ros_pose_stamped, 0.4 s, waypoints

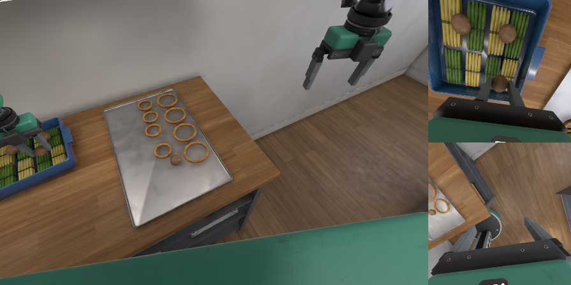R 489 -351 297, 0 0 -100, 0 -100 0, 110. L 558 497 76, 0 0 -100, 44 -90 0, 36. Base. Camera 128 -10 582, 60 -8 -80, -14 -99 0
right_pose: {position: {x: 0.4890, y: -0.3506, z: 0.2966}, orientation: {x: -1.000, y: 0.000, z: 0.001, w: 0.000}}
right_gripper: {position: 0.1100}
left_pose: {position: {x: 0.5581, y: 0.4969, z: 0.0760}, orientation: {x: 0.975, y: 0.224, z: 0.000, w: 0.001}}
left_gripper: {position: 0.0363}
base: {forward: 0.0000, left: 0.0000, turn_left: 0.000}

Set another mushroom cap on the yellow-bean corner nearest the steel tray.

right_pose: {position: {x: 0.4890, y: -0.3507, z: 0.2965}, orientation: {x: -1.000, y: 0.000, z: 0.000, w: 0.000}}
left_pose: {position: {x: 0.5563, y: 0.4972, z: 0.0497}, orientation: {x: 0.975, y: 0.224, z: 0.000, w: 0.001}}
left_gripper: {position: 0.0354}
